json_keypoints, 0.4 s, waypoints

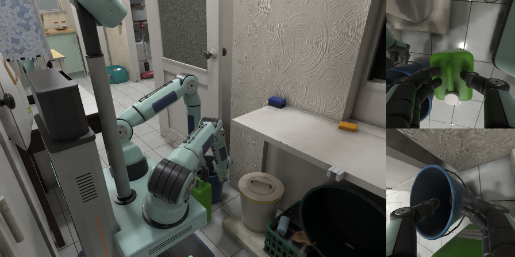R 664 227 302, 38 54 -75, -9 -79 -61, 48, tips 0 -36 177, 15 35 178, -15 35 178. L 488 204 336, 10 2 -99, -98 -17 -10, 42, tips 0 33 177, 15 -31 178, -15 -31 178. Camera -247 -807 1354, 51 73 -46, 81 -59 -4
{"right": {"points": [618.7, 162.5, 392.4, 667.4, 254.1, 323.1, 661.3, 200.4, 281.5], "thumb": [0.0, -36.1, 177.1], "index": [15.2, 34.7, 177.9], "middle": [-15.2, 34.7, 177.9]}, "left": {"points": [475.6, 202.4, 455.2, 457.7, 199.1, 332.7, 518.0, 209.8, 339.1], "thumb": [0.0, 32.7, 176.8], "index": [15.2, -31.4, 178.1], "middle": [-15.2, -31.4, 178.1]}}

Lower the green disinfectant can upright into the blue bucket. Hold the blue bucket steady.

{"right": {"points": [622.1, 172.5, 351.4, 669.9, 264.8, 282.4, 664.1, 211.0, 240.4], "thumb": [0.0, -36.7, 176.4], "index": [15.2, 34.9, 177.9], "middle": [-15.2, 34.9, 177.9]}, "left": {"points": [475.1, 202.7, 453.7, 456.8, 199.3, 331.0, 518.8, 210.3, 337.8], "thumb": [0.0, 34.8, 176.8], "index": [15.2, -32.0, 178.0], "middle": [-15.2, -32.0, 178.0]}}
